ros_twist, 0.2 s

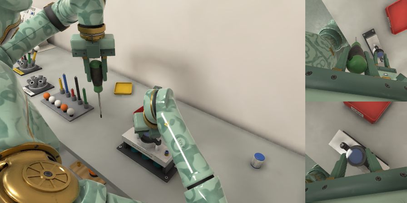R 438 -69 125, 23 42 -88, 87 -50 -1, 44. L 347 71 300, 0 0 -100, 86 -51 0, 33. Base. Camera 80 -455 614, 57 60 -57, 75 -66 5

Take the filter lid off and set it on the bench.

right_twist: {linear: {x: -0.003, y: -0.002, z: 0.030}, angular: {x: 0.00, y: 0.00, z: 0.00}}
right_gripper: {position: 0.036}
left_twist: {linear: {x: 0.000, y: 0.000, z: 0.000}, angular: {x: 0.00, y: 0.00, z: 0.00}}
left_gripper: {position: 0.000}
cmd_vel: {linear: {x: 0.000, y: 0.000}, angular: {z: 0.00}}
